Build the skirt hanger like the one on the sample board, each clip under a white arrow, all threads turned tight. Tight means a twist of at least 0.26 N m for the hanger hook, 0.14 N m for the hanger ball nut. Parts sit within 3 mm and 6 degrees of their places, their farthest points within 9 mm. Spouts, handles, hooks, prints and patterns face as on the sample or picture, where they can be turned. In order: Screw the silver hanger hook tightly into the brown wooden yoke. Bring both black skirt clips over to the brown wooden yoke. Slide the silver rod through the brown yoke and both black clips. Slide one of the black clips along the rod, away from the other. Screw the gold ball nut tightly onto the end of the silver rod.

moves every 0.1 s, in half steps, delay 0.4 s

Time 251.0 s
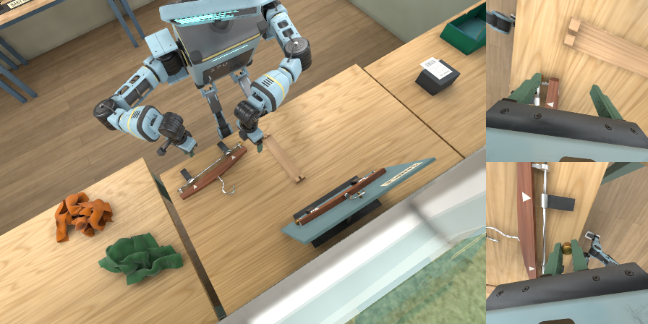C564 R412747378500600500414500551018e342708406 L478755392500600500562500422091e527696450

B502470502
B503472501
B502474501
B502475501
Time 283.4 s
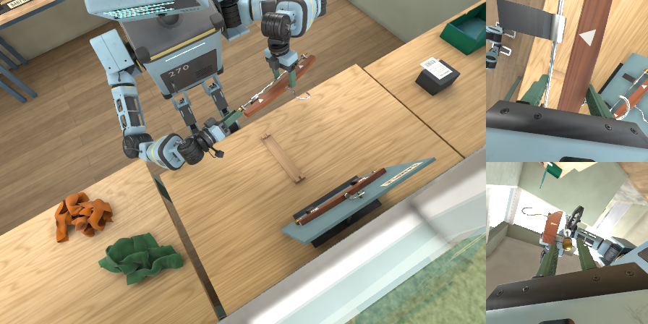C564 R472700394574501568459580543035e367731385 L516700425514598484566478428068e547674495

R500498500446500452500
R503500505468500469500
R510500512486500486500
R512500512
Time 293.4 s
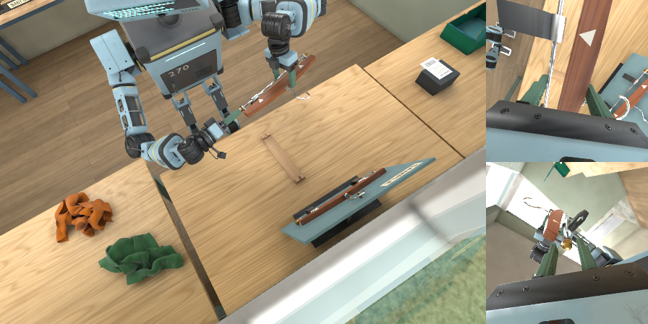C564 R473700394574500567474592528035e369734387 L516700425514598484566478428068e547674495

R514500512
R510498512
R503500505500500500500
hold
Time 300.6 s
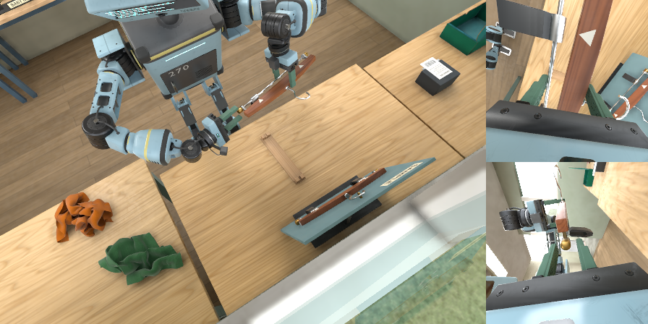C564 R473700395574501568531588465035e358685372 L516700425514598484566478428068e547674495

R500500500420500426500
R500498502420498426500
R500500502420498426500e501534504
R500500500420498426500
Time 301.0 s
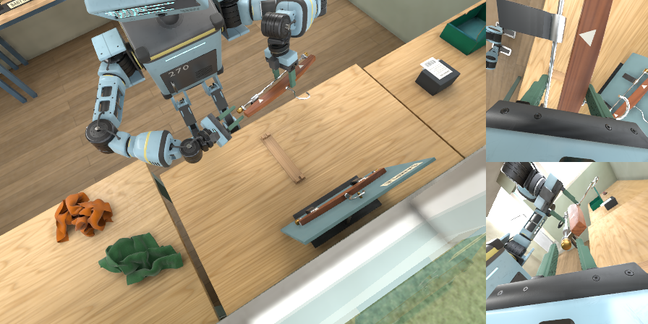C564 R473700394574501568565527429035e357694372 L516700425514598484566478428068e547674495

R500498500420500426500
R500500500420500426500
R500500502420498426500
R500500500420498426500
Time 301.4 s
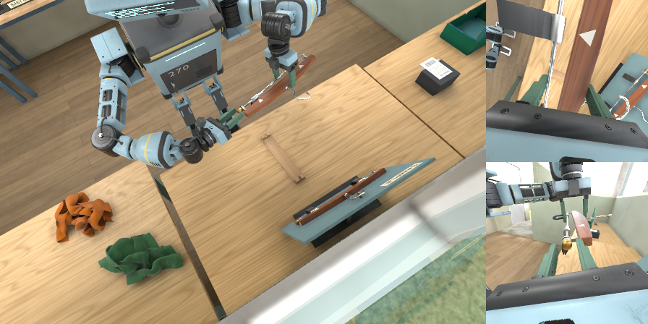C564 R473700394574501568558449437035e357702373 L516700425514598484566478428068e547674495

R500498500422500426500
R500498500422500426500e506532511
R500500502420498426500
R500500500420498426500
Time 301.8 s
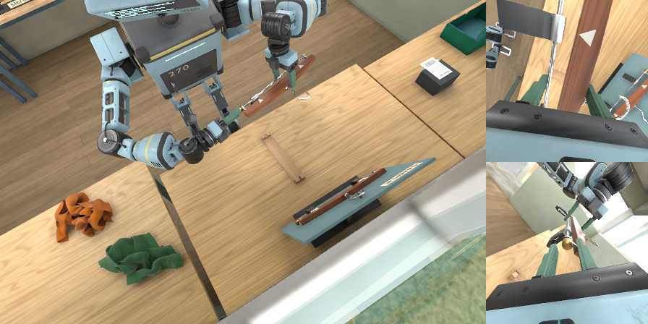C564 R473700394574501568516402485035e358710375 L516700425514598484566478428068e547674495

R500500500420500426500
R500498500420500424500
R500500502420498426500
R500500500420498426500
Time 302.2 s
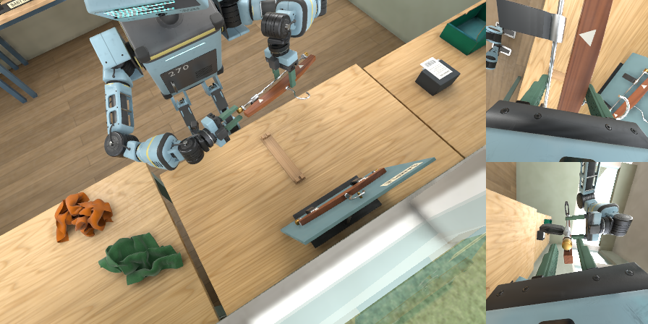C564 R473700394574501568463417541035e361718378 L516700425514598484566478428068e547674495

R500498500420500426500e512524512
R500500500420500426500
R500500502420500426500
R500498500418498426500
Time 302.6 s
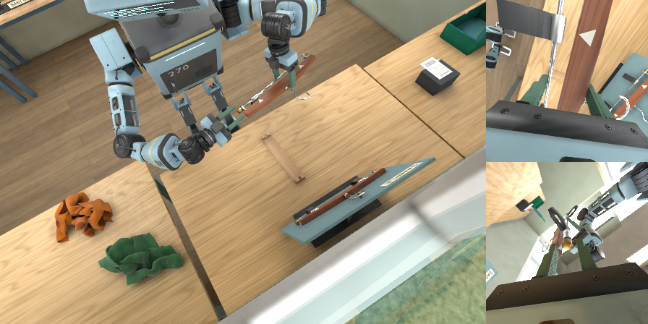C564 R473700394574501568433482573035e364725381 L516700425514598484566478428068e547674495

R500500500418498426500
R500500500420500426500
R500500502420500426500
R498498502425498431500
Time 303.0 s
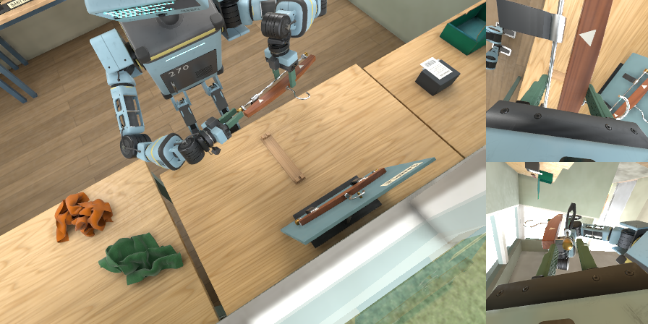C564 R473700394574501567445559559035e367730384 L516700425514598484566478428068e547674495

R500498500432498438500
R506500503452500455500
R512500512477500478500
R512500514
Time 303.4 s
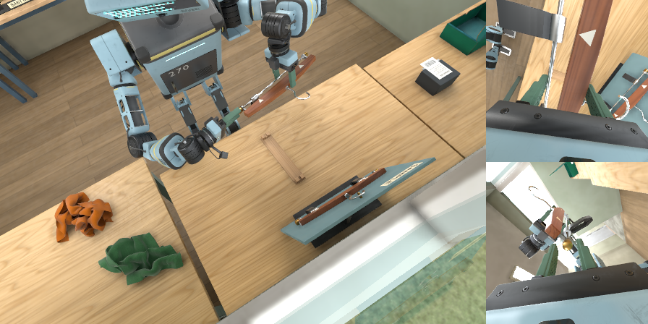C564 R473700395574501567490599509035e371735388 L516700425514598484566478428068e547674495

hold
hold
R500500500502500500466
hold
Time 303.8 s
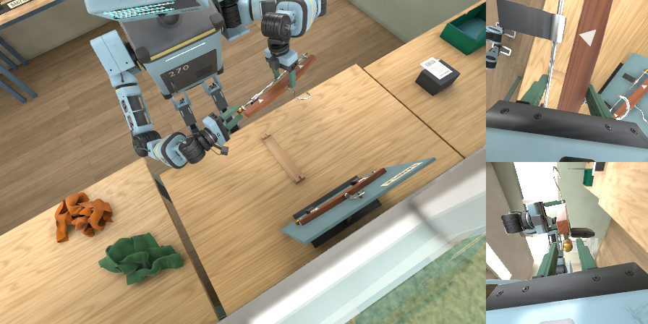C564 R474700396574501568517597480035e374736390 L516700425514598484566478428068e547674495

hold
hold
hold
hold
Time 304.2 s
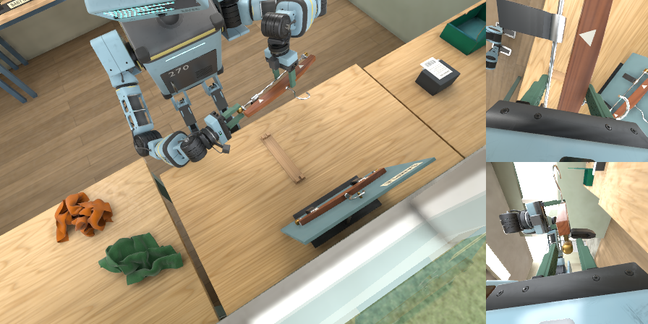C564 R475700396574500568517597481024e374736390 L516700425514598484566478428068e547674495

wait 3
R498500500516500516500
R500500500536500533500
R500500500555500552500e484484484
R500500500571500567500
R498500500578502574500
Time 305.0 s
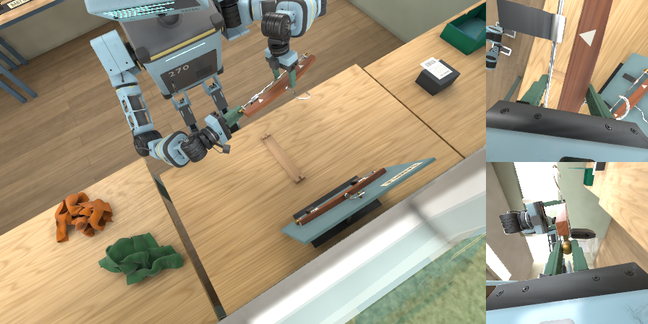C564 R475700396574501568515597482018e374736390 L516700425514598484566478428068e547674495

R498500500580502574500
R500500500580502574500
R500500500580500574500
R500500500580500574500
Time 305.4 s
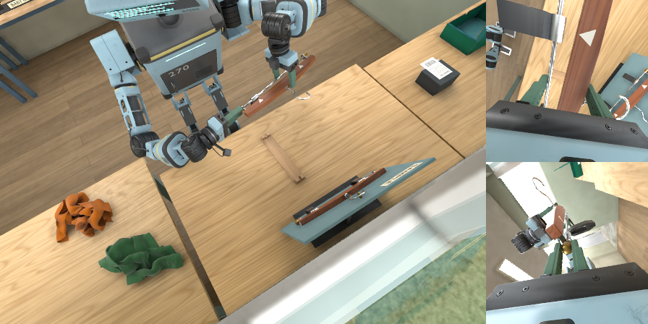C564 R475700396573501568475593526018e370732386 L516700425514598483566479428068e547675495

R500500500580502576500e479468481
R500500500580502576500
R500500500580502576500
R500502500580502574500
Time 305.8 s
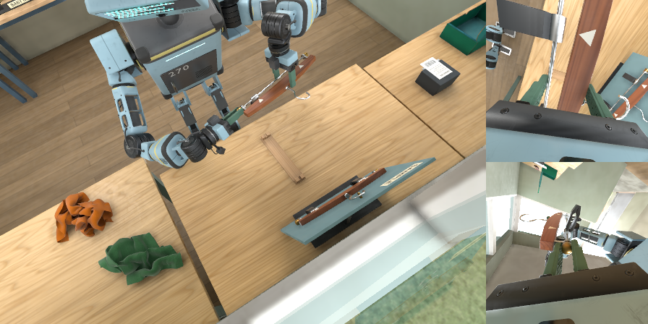C564 R475700396573500568437538568018e367728383 L516700425514598483566478428068e547674495

R500500500578502574500
R500500500578502576500
R500500500580502576500e486458482
R500502500580502576500
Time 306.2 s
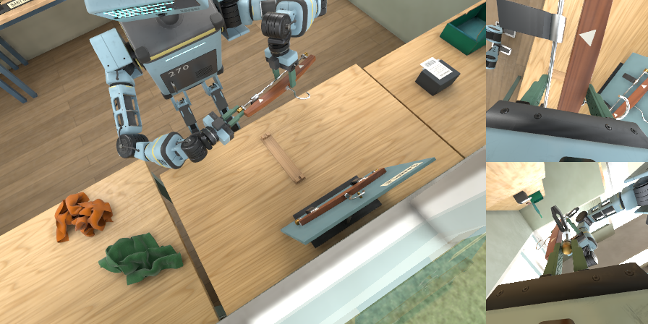C564 R475700396573500568438459567018e364722380 L516700425514598483567478429068e547674495

R500502498578500576500
R500500498578500576500
R500502500578502576500
R500502500578502576500
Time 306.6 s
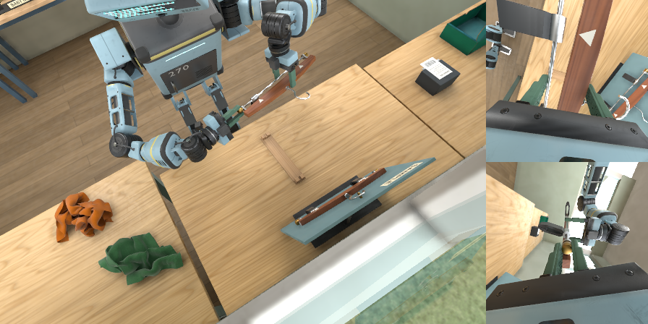C564 R475700397574500568477406524018e361714376 L516700425514598483567478429068e547674495

R500502500580500576500
R498502500580500578500
R498502500578500576500
R500502500578500576500e499448492
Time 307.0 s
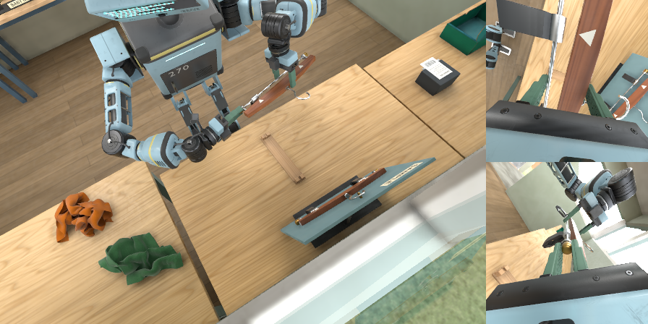C564 R475700396574499568530410467018e359707374 L516700425514598484567478429068e547674495

R500502500578500576500
R498500500578500576500
R498502500578500576500
R498502500578500576500
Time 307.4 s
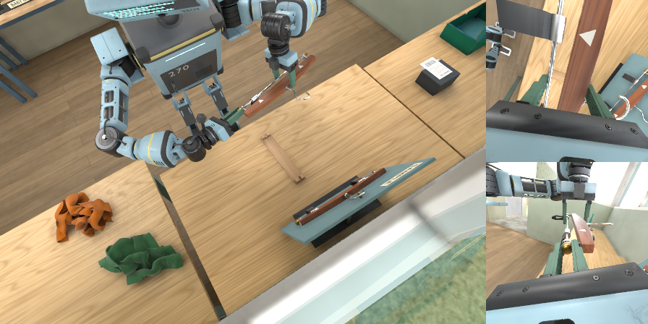C564 R475700396574499567564471429018e359699373 L516700425514598484566478428068e547674494

R498502500578500576500
R498502500578500576500
R500502500578500576500
R500502500571500569500
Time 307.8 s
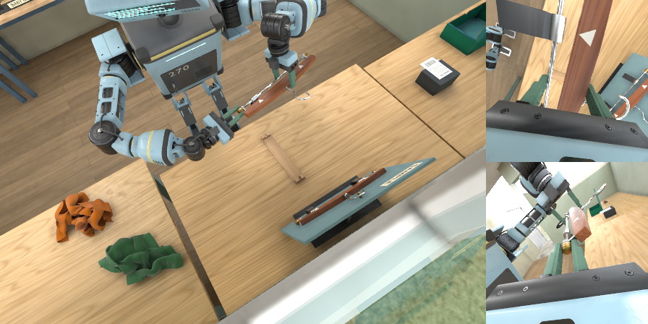C564 R475700396574500567559549436018e359690372 L516700425514598484566478428068e547674494

R498502500557500557500
R498502500534500533500
R498502500510500514500
hold
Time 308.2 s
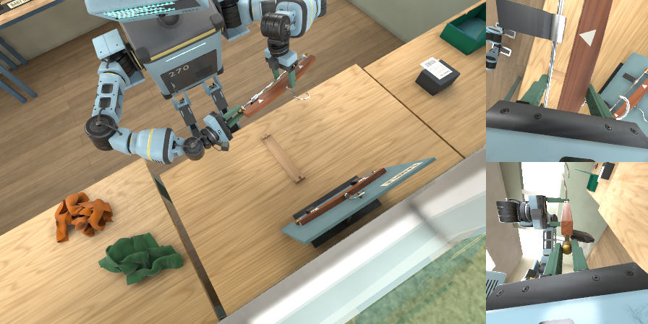C564 R475700397574500568517597481018e361682372 L516700425514598484566478428068e547675494

hold
hold
hold
hold
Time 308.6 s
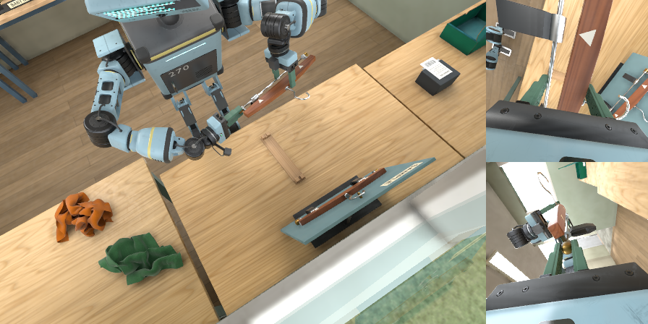C564 R475700397574500568498600503018e362680372 L516700425514598484566478428068e547675494

hold
R498502500498500502510
R498502500498500502506
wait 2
R496500497
R489500490
R488498488493500493511
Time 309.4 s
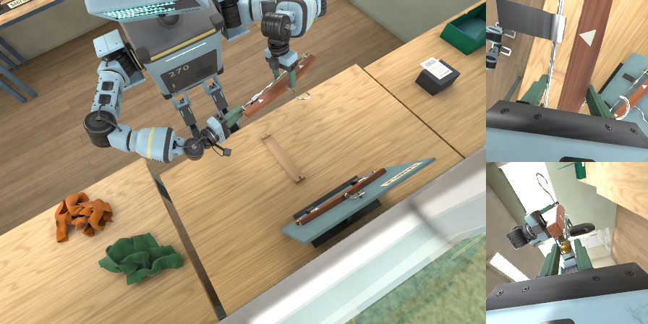C564 R475700396574500568497600503024e362679373 L516700425514598484566478428068e547674495

R493498493479500479500
R498500500459500462500
R500500502439500445500
R500500500428498435500e494528499
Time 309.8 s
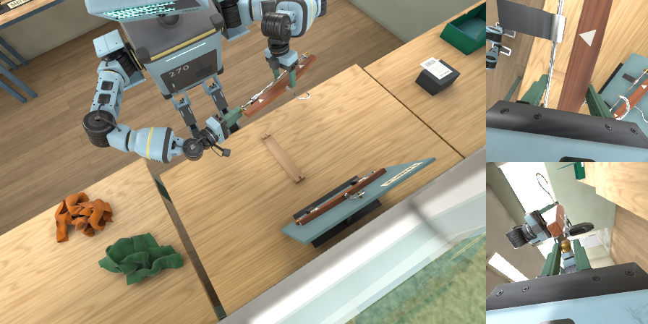C564 R474700395574501568497600502025e360679372 L516700425514598484566478428068e547674495

R500500500425498431500
R500500500423498428500
R500502500423500428500
R500498500423500428500
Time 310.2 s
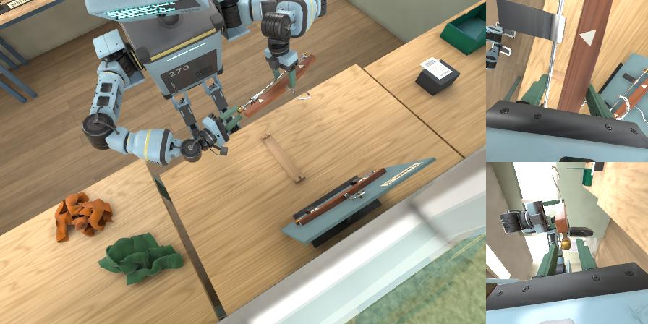C564 R473700395574501567528590468035e359685372 L516700425514598484566478428068e547674495

R500498502423500428500
R500500500423500428500
R500500500421498428500
R500500500423498430500e501530504
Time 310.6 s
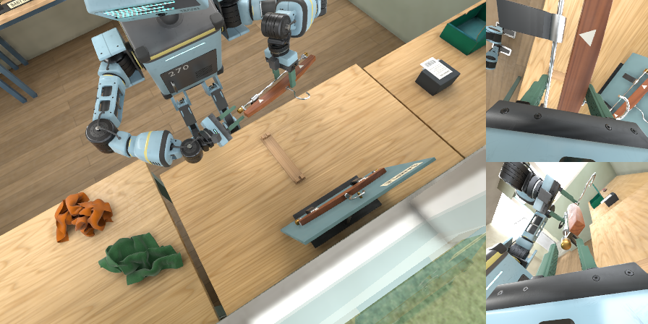C564 R473700395574501567563535431035e357693372 L516700425514598484566478428068e547674495

R500498502423500430500
R500498502423500428500
R500498500423498428500
R500500500423498428500
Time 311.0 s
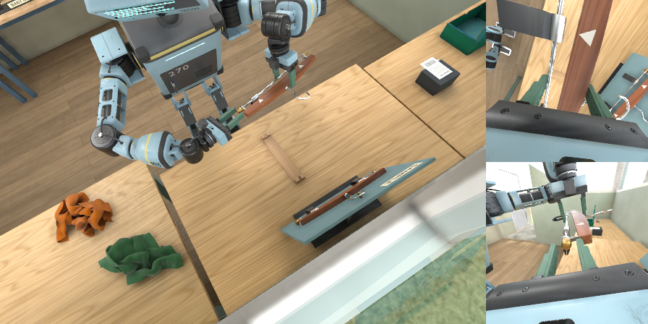C564 R473700395574501568562459433035e357701373 L516700425514598484566478428068e547674495

R500500500423500428500
R500500500423500428500
R498500500423500428500e507530509
R500500500423498428500
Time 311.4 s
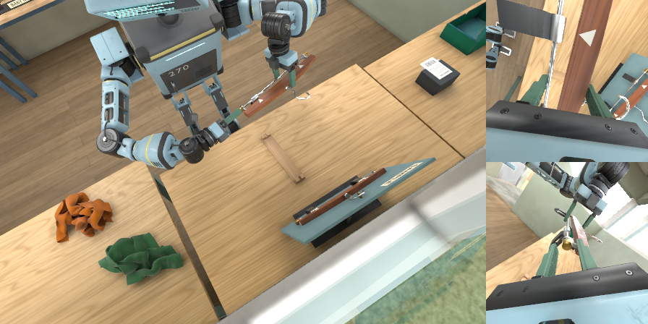C564 R473700395574501568525407474035e358709375 L516700425514598484566478428068e547674495

R500498502423498428500
R500500502423500428500
R500500500423500428500
R500500500423500428500
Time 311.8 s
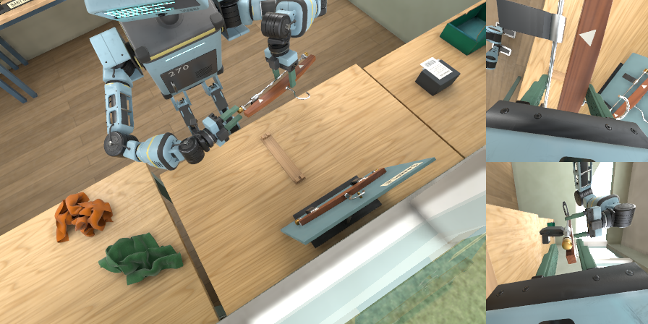C564 R473700394574501567474408529035e360716377 L516700425514598484566478428068e547674495

R500498500423500428500
R500498502421500428500
R500498500421500428500e512520512
R500500500423498430500
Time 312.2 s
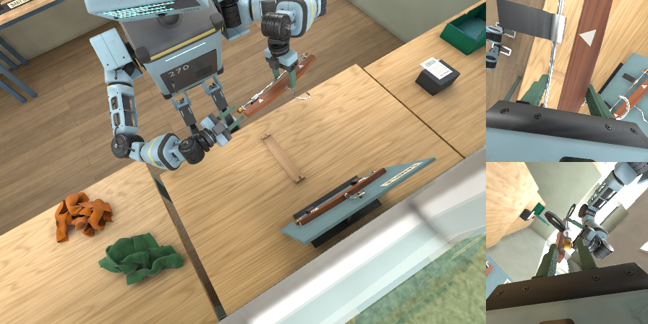C564 R473700395574501568438462568035e363723380 L516700425514598484566478428068e547674495

R500500500423498430500
R500500500423500428500
R500500500423500428500
R500500502423500428500
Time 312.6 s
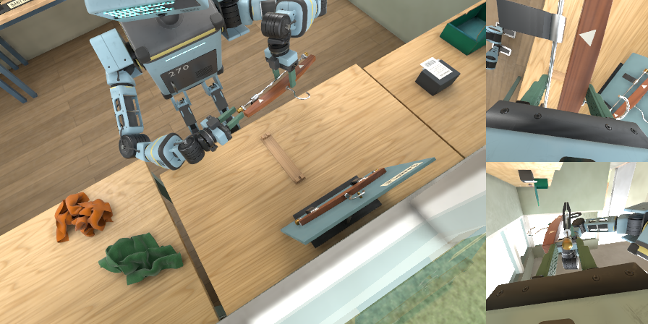C564 R473700395574501567438538568035e366728383 L516700425514598484566478428068e547674495

R500500500423500428500
R500500500430500437500
R500498500444500452500
R503498505464498467500
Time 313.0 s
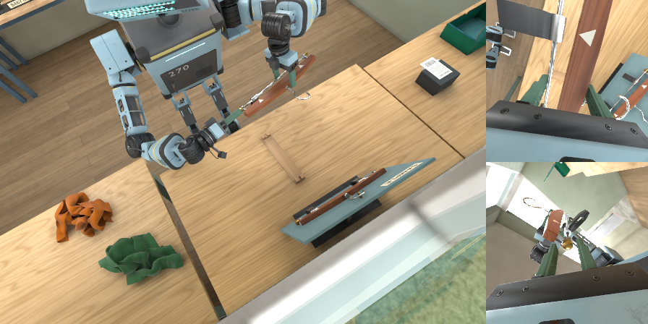C564 R473700395574501567473592529035e370734387 L516700425514598484566478428068e547674495

R510500512484498486500
R512500514
hold
R502500502
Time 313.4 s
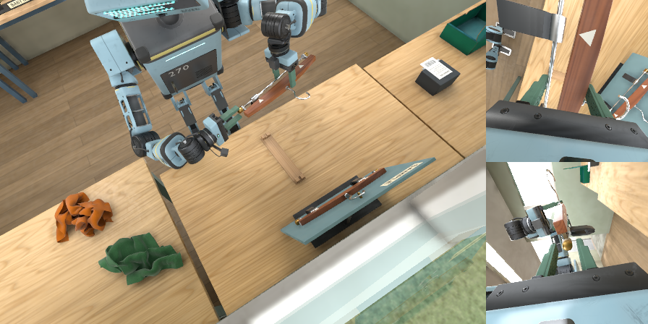C564 R473700395574501567514598484035e373736390 L516700425514598484566478428068e547674495

hold
R500500500500500500465
hold
hold
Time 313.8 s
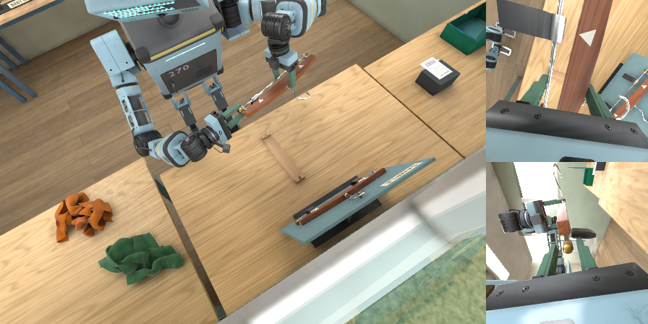C564 R475700397573501568517596480035e374736390 L516700425514598484566478428068e547674495

hold
hold
hold
hold
